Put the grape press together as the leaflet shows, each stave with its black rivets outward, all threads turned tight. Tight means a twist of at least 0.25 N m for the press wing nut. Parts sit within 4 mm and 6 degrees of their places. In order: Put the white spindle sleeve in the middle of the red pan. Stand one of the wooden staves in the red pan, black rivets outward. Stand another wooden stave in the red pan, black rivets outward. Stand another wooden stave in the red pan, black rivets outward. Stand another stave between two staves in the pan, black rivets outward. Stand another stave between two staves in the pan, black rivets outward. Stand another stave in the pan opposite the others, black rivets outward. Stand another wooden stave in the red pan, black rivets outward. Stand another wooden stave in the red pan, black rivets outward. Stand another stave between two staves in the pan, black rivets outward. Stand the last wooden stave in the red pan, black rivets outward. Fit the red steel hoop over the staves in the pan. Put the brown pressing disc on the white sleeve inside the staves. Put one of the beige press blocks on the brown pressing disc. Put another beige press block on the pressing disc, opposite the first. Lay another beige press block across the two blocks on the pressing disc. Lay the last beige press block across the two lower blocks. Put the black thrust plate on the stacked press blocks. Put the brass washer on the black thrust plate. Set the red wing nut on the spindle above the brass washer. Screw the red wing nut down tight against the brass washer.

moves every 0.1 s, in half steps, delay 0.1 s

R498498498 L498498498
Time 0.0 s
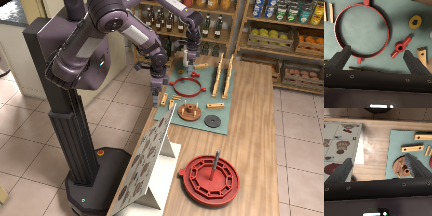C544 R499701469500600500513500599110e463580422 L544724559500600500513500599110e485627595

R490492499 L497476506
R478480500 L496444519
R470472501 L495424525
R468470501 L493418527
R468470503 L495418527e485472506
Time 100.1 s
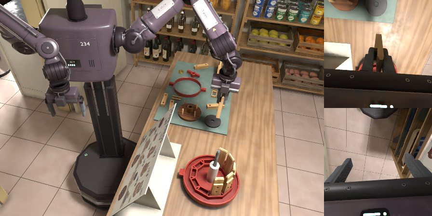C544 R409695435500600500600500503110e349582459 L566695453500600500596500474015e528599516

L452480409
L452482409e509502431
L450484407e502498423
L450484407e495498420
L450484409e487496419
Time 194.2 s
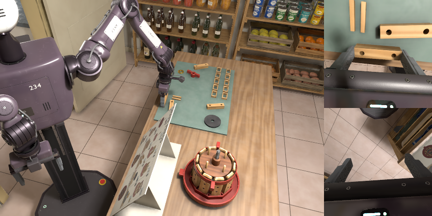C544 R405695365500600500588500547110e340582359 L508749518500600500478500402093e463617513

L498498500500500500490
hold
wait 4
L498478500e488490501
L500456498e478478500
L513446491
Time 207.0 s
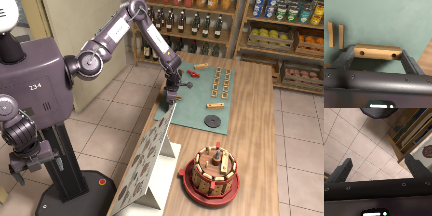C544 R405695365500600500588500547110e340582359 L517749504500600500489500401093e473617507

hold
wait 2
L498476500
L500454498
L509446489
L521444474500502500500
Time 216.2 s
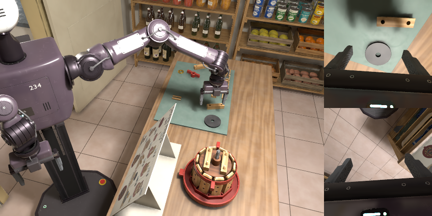C544 R405695365500600500588500547110e340582359 L568731493500600500600500505104e496632489

L498500500
hold
hold
hold
B498502501
B492509506
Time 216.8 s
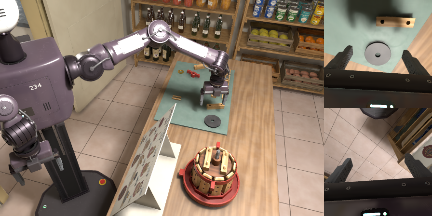C544 R405695365500600500588500547110e340582360 L568731493500600500600500505104e497632489

B484518512
B476527518
B469535523
B464541527
B460544530
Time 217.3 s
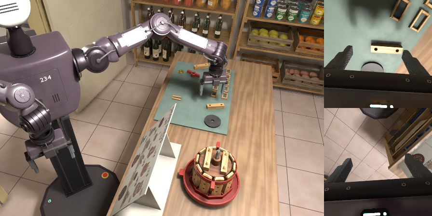C544 R414696380500600500585500552110e350581372 L570731517500600500599500510104e499633509

B458546532
L493494495500500500500 B459545531
L494494497 B461543529
B464539527
B470534523
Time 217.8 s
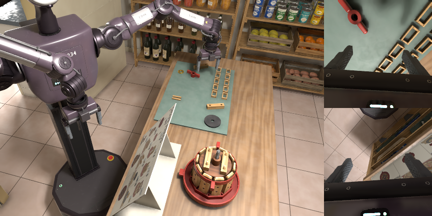C544 R432695418500600500579500562110e368582401 L570731572500600500598500522104e500632555

B477526518
B484518512
B493508506
hold
hold
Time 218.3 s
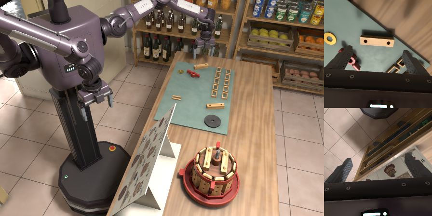C544 R438695438500600499575501566110e376582417 L568732600500600500596500528104e499632579

hold
hold
hold
hold
hold
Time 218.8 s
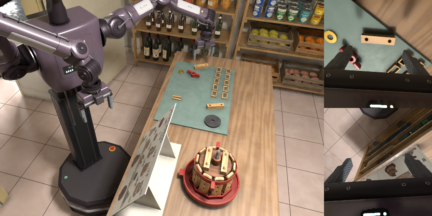C544 R439695437500600500575500566110e376582417 L568731599500600500596500528104e499633578

hold
hold
L496514500
L496534504
L494544505
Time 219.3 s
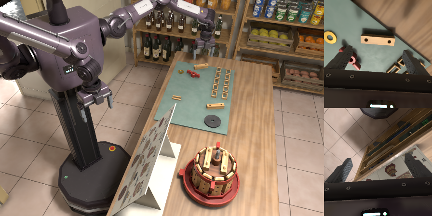C544 R438695437500600500575500566110e376582417 L568732599500600500596500528104e499633578

L496546502
L496544500
L494542499
L494532501
L496522500
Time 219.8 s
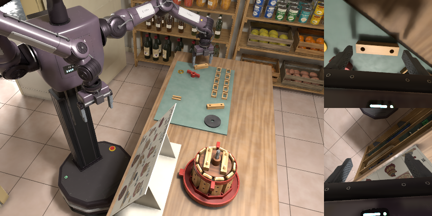C544 R438695437500600500575500566110e376582417 L567746599500600500596500528104e502642577

L496510500
hold
hold
L494498499500500500460
L496498498500500500460
L496498500500500500460
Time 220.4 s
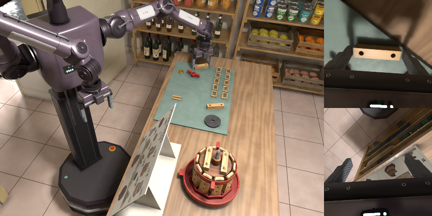C544 R438695437500600500575500566110e376582417 L567749599500600500596500528104e502643576

L494498501500500500460
L494498501500500498490
L494498501500500498490
L496500498500500500490
L496500498
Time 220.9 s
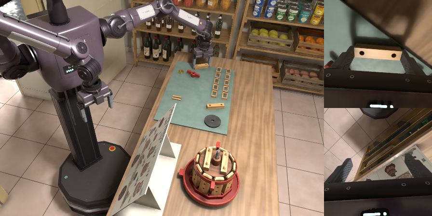C544 R438695437500600500575500566110e376582417 L567749599500600500596500528093e502642576

hold
hold
hold
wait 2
L496478500
L496458498
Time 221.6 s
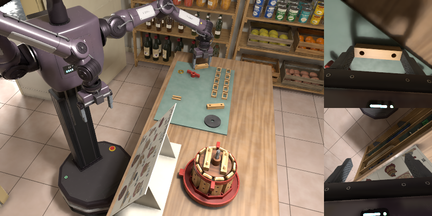C544 R438695437500600500575500566110e376582417 L567749599500600500596500528093e502643576

L495444488
L493440473500502500500
L493436450
L493436432500504500500
L492438422
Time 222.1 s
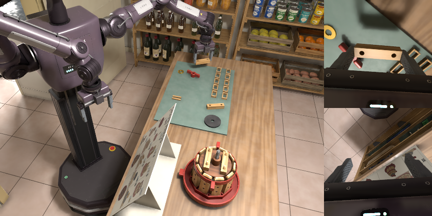C544 R438695437500600500575500566110e376582417 L567733591500600500596500527093e498633579

L491440420498504500500
L491444418
L491446416500504500500
L493446416e505482487
L493446416500504502500e509468475
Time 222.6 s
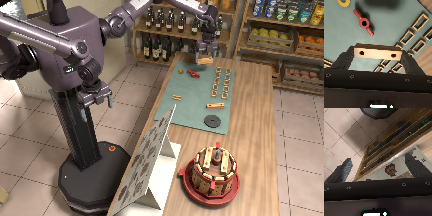C544 R438695437500600500575500566110e376582417 L566717568501600500597499523093e495625580

L491448414e511460469
L491450413498504500500e511460467
L491454418498504500500e511466467
L492458426498504500500e510468465
L493464438e508470465
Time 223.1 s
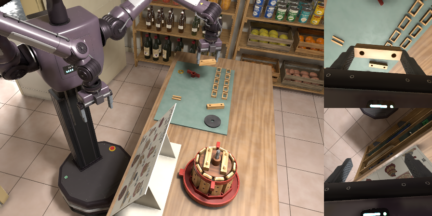C544 R438695437500600500575500566110e376582417 L565704545500600500598500520093e497614572

L495474454500502500500e507480473
L495486476e506492485
hold
hold
L496498502
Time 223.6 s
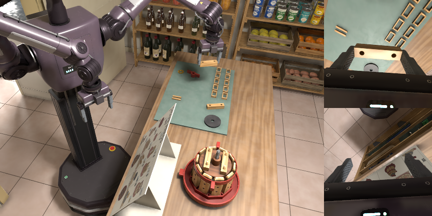C544 R438695437500600500575500566110e376582417 L564700537500600500598500519093e498609567

hold
hold
L496496500
L494496503
hold
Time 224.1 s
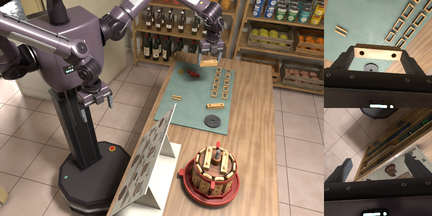C544 R438695437500600500575500566110e376582417 L564700537500600500598500519093e498609567

hold
hold
hold
B502499497
B509495486
B518489470
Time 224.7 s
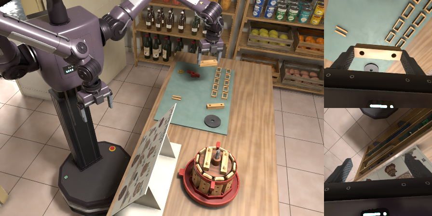C544 R438695437500600500575500566110e376582416 L564700536500600500598500518093e498609566

B527483456
B534478445
B539474437
B541472432
B541472431
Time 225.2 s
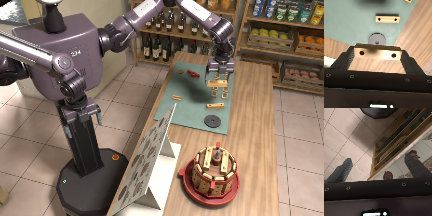C544 R428696411500600500586500552110e363582402 L569700487500600500600500501093e509609528

B538474435
B534477442
B528481452
B521486465
L499498506498500500500 B512492480
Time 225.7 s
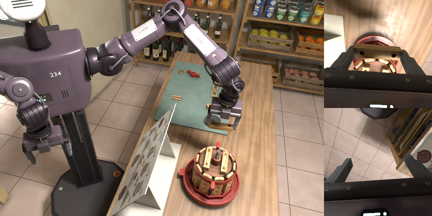C544 R407696380500600500595500530110e342581388 L562699421500600501597500477093e514609476

hold
hold
hold
hold
hold
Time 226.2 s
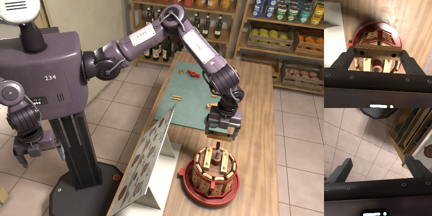C544 R404695378500600500596500527110e339581386 L560699413500600500597500474093e513609469

hold
hold
hold
hold
hold
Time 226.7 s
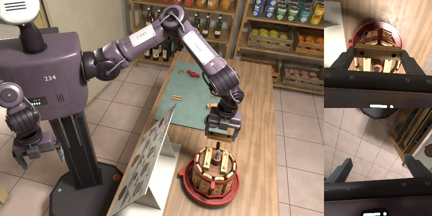C544 R403695377500600500596500527110e338582386 L560699412500600500596500474093e513609468

hold
hold
hold
hold
hold
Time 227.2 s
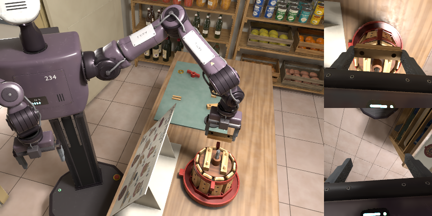C544 R403695377500600500596500527110e338582386 L560699412500600500597500474093e513609468

L496478496
L492460483e489476477
L488472461e494480460
L484498445
L490520459
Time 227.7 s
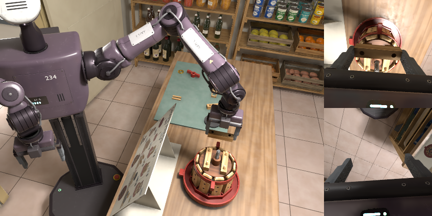C544 R403695377500600500596500527110e338582386 L559694408500600500596500474093e512606464

L496532482
L498532496
L496526502
L496518502
L496514500
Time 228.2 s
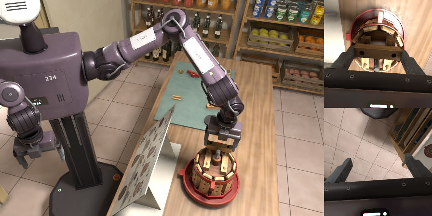C544 R404695377500600500596500527110e338582386 L558702402500600500597500474093e514609460

L496516500
L496520502
L496518504
L496514502
L496506502
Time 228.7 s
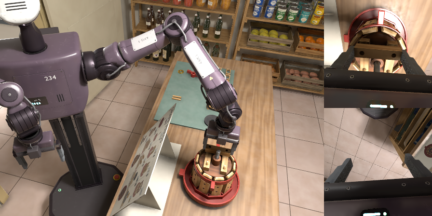C544 R403695377500600500596500527110e338582386 L558708401500600500597500474093e516612460

hold
hold
L498502502
L498502502500500500511
hold
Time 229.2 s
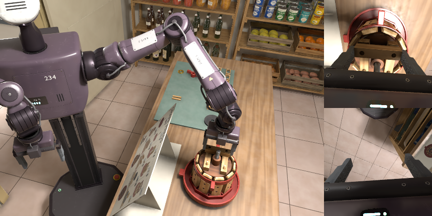C544 R403695377500600500596500527110e339582386 L558708401500600500597500474093e516612460

hold
hold
L496494502
L496474502
L496454504
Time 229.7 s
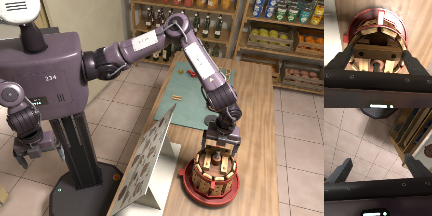C544 R403695377500600500596500527110e338582386 L558709401500600500597500474104e516612460

L498448516500498500500
L502456534500496500500
L509474563500494500500
L516494589500492500500e488496554
L517508603500490500500e486496556
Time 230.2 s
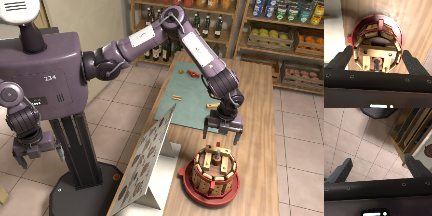C544 R403695377500600500596500527110e338582386 L559698411500600500597500477104e512608470

L515514605502490500500
L515518603502490500500
L515520603500490500500
L515522603500492500500
L515524603502492500500
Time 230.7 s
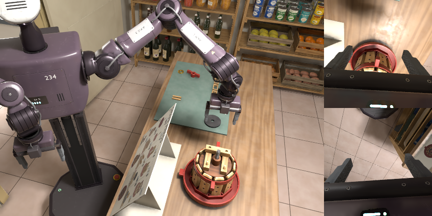C544 R403695377500600500596500527110e339581386 L564703437500600500599500486104e508607482

L517526603502490498500
L517528601500490498500
L515528601500490500500
L515528599500490500500
L517530599500490498500
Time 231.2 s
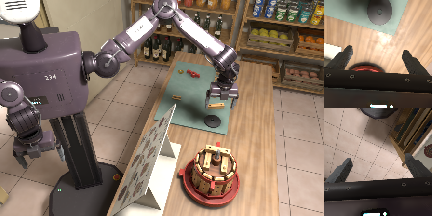C544 R403695377500600500596500527110e339581386 L569711465500600500600500495104e504608490

L517532599500490498500
L515536599500490500500
L514538597502490500500
L514540591502492500500
L513542581500492498500
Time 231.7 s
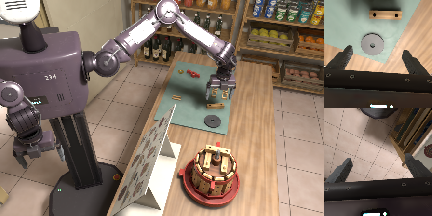C544 R403695377500600500596500527110e339582386 L574721493500600500600500504104e505614494

L508542559500494498500
L504536536500494500500
L500520518
hold
L498498500502500498500
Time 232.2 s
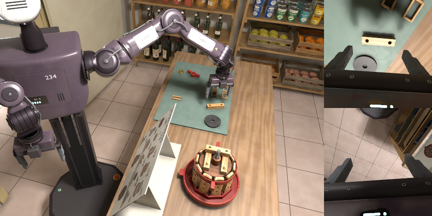C544 R403695377500600500596500527110e339582386 L577731507499600499599501510104e509623495

hold
L496498502
L496500502
L498514502
L498532502
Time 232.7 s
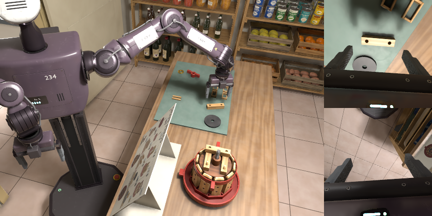C544 R403695377500600500596500527110e339582386 L577731507500600500599500510104e508622495

L498542500
L498546500
L498546500
L498540502
L496530502
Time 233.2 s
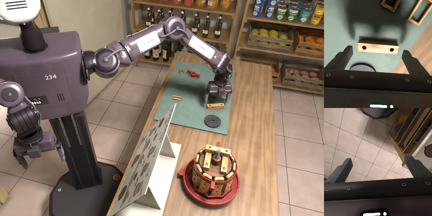C544 R403695377500600500596500527110e339582386 L577743507500600500599500510104e511630494

L496522502
L498510500
L498502500
hold
L496498500500500500460
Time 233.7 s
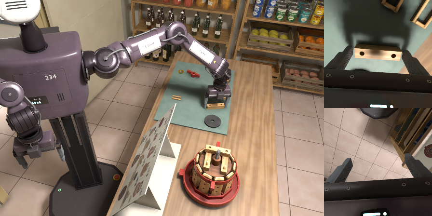C544 R403695377500600500596500527110e339582386 L577749507500600500599500510104e513633493

L496498500500500500460
L498498502500500500460
hold
hold
L496498500498500500460
L496498500498500500490
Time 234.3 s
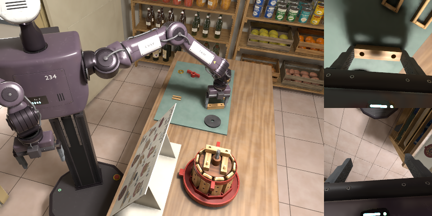C544 R403695377500600500596500527110e339581386 L577749507500600500599500510093e513634493

L498498500500500500490
L498498500500500500490
hold
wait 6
L498498498
hold
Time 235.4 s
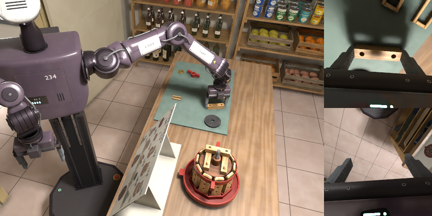C544 R403695377500600500596500527110e339582386 L577749507500600500599500510093e513634493

hold
hold
L496476502
L496452498
L492438485500502500500
L488434463500504500500
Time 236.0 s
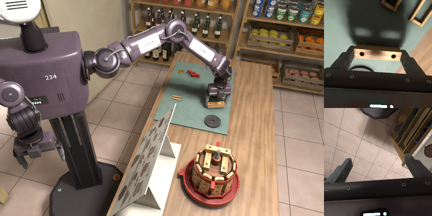C544 R404695377500600500596500527110e339582386 L577744506500600500599500510093e512630494

L483432439500506500500
L482432422500508500500
L481434414500508500500
L480436412500508502500
L480438412498508502500
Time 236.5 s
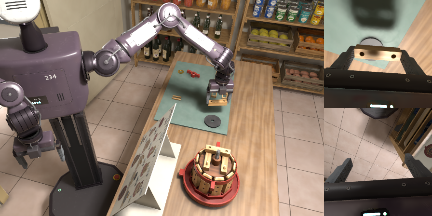C544 R403695377500600500596500527110e339581386 L573725489501600500600499504093e506616494

L478442410498508500500
L478442410500508500500
L478442408500508500500
L478446408500508500500
L478448408498508502500
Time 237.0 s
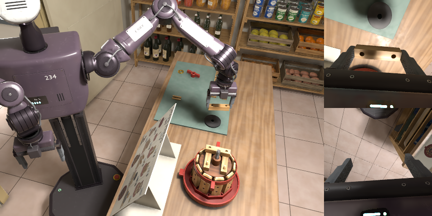C544 R403695377500600500596500527110e339581386 L568709463501600500600499496093e503608491

L478448406498508502500
L480450404500508500500
L478452404500508500500
L478454404498508500500e512484446
L477458402498508500500e507474435
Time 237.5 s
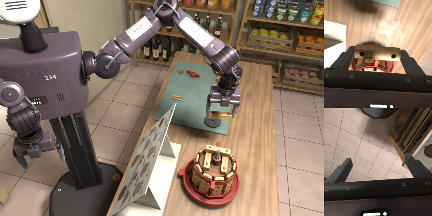C544 R403695377500600500596500527110e339582386 L563694433500600500599500488093e507604479

L475460400500508500500e509480431
L475464398500508500500e510488428
L477472396498508500500e508490425
L479486396498508500500
L477502400498508500500
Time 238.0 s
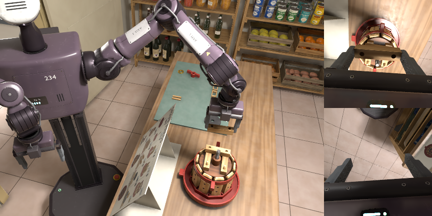C544 R403695377500600500596500527110e339582386 L557686407500600501598500481093e508600464

L479532414498508500500
L483556435498506500500
L490560465498506498500
L497550488498504498500
L498528500
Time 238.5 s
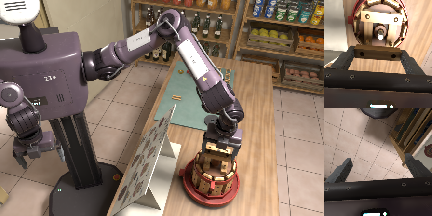C544 R403696377500600500596500527110e339581386 L553696386500600501597500474093e511604447

hold
hold
hold
L498510502
L500522504
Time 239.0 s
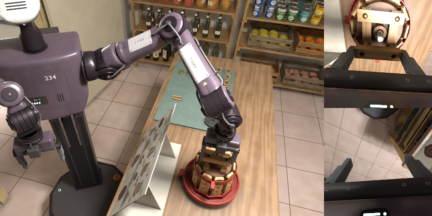C544 R403695377500600500596500527110e338581386 L553699386500600500596500474093e512606447

L501522506
L498516504
L496516502
L496518500
L496516502
